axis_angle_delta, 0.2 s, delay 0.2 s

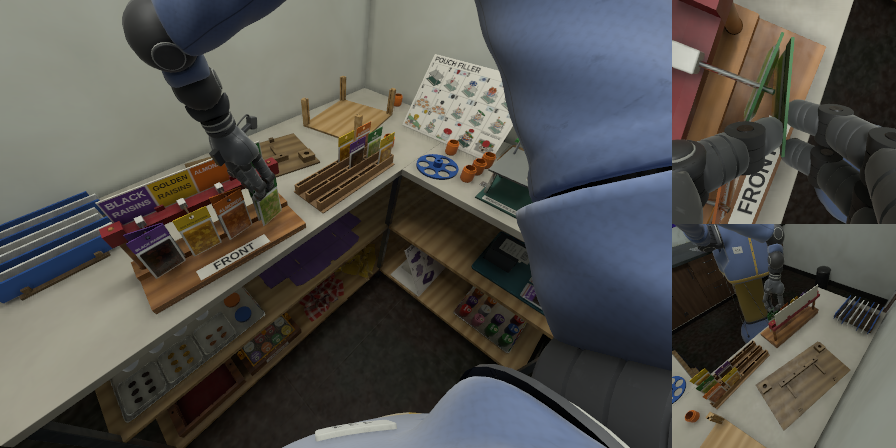R 698 -10 188, 7 -19 -98, -78 -63 7, 0, tips 0 -11 176, 15 10 178, -15 8 178. Base. Camera 133 -28 634, 64 -21 -74, -32 -95 0

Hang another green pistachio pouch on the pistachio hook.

position: 1.1 0.4 0.0; rotation: -0.50 0.54 0.68 0.5; thumb: 0.0 0.8 -0.4; index: 0.0 -0.6 -0.3; middle: 0.0 -0.6 -0.2
base: 0.0 0.0 0.0
